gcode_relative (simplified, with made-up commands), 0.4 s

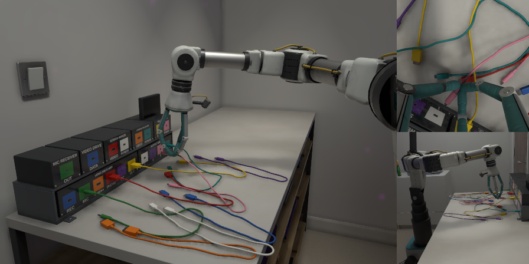R 639 -310 75, 16 -2 -99, -1 100 -2, 1, tips 0 -12 199, 2 1 199, -6 2 199. Base. Camera 199 549 393, 37 -89 -25, -93 -38 -1

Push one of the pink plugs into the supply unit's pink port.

G91 G1 X23.9 Y-72.3 Z-8.4 A0.5 B-1.8 C0.2 S0.3
